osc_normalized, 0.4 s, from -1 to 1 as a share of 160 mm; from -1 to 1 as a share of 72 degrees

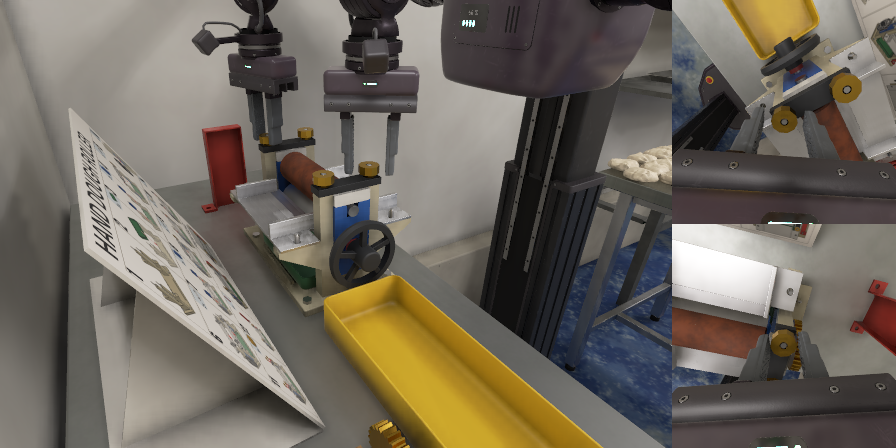R 472 -124 196, 0 0 -100, 32 -95 0, 30. L 403 77 196, 0 0 -100, 81 -59 0, 42. Base. Camera 696 526 391, -42 -78 -47, -88 48 -1

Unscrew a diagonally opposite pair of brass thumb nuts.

[0.000, 0.000, -0.004, 0.000, 0.000, 0.000, 0.86, 0.000, 0.002, -0.003, 0.000, 0.000, 0.000, 0.87, 0.000, 0.000, 0.000]
